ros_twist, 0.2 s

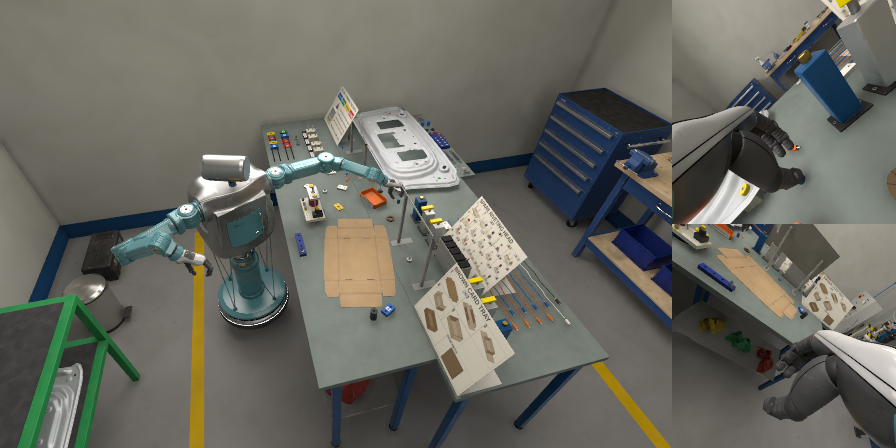R 413 -335 247, 0 0 -100, 62 78 0, 40, tips 15 19 124, 24 74 125, 7 74 125. L 451 817 89, 10 22 -97, -41 -88 -24, 28, tips 15 -25 125, 24 -68 126, 6 -68 125. Base. Camera 1534 -528 1466, -56 46 -69, 63 77 0

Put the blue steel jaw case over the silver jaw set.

right_twist: {linear: {x: 0.000, y: 0.000, z: 0.000}, angular: {x: 0.00, y: 0.00, z: 0.00}}
right_gripper: {position: 0.040}
right_thumb: {thumb_x: 0.000, thumb_y: 0.000, thumb_z: 0.000}
right_index: {index_x: 0.000, index_y: 0.000, index_z: 0.000}
right_middle: {middle_x: 0.000, middle_y: 0.000, middle_z: 0.000}
left_twist: {linear: {x: -0.061, y: 0.128, z: -0.056}, angular: {x: 0.01, y: -0.02, z: 0.32}}
left_gripper: {position: 0.027}
left_thumb: {thumb_x: 0.000, thumb_y: 0.000, thumb_z: 0.000}
left_index: {index_x: 0.000, index_y: 0.000, index_z: 0.000}
left_middle: {middle_x: 0.000, middle_y: 0.000, middle_z: 0.000}
cmd_vel: {linear: {x: 0.000, y: 0.000}, angular: {z: 0.00}}
